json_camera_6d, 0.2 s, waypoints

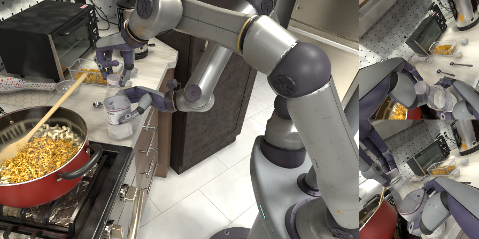R -184 -24 786, -84 53 -16, -49 -58 65, 70, tips 16 8 136, 26 94 138, 5 95 138, -16 95 134. L -174 -114 712, -20 78 60, 81 47 -34, 33, tips 17 -27 137, 25 -76 138, 6 -76 138, -11 -27 70. Camera 579, 6 -77 -64
{"right": {"position": [-0.184, -0.024, 0.786], "rotation": [-0.249, -0.621, -0.743, -0.489, -0.581, 0.650], "gripper": 0.070, "thumb": [0.016, 0.008, 0.136], "index": [0.026, 0.094, 0.138], "middle": [0.005, 0.095, 0.138], "ring": [-0.016, 0.095, 0.134]}, "left": {"position": [-0.174, -0.114, 0.712], "rotation": [0.548, -0.415, 0.727, 0.812, 0.471, -0.343], "gripper": 0.033, "thumb": [0.017, -0.027, 0.137], "index": [0.025, -0.076, 0.138], "middle": [0.006, -0.076, 0.138], "ring": [-0.011, -0.027, 0.070]}}

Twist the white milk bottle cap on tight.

{"right": {"position": [-0.184, -0.025, 0.786], "rotation": [-0.250, -0.621, -0.743, -0.489, -0.581, 0.651], "gripper": 0.068, "thumb": [0.016, 0.010, 0.137], "index": [0.026, 0.095, 0.138], "middle": [0.005, 0.095, 0.138], "ring": [-0.015, 0.095, 0.134]}, "left": {"position": [-0.174, -0.115, 0.712], "rotation": [0.541, -0.410, 0.734, 0.811, 0.486, -0.326], "gripper": 0.017, "thumb": [0.018, -0.054, 0.129], "index": [0.025, -0.062, 0.134], "middle": [0.004, -0.061, 0.132], "ring": [-0.011, -0.027, 0.071]}}
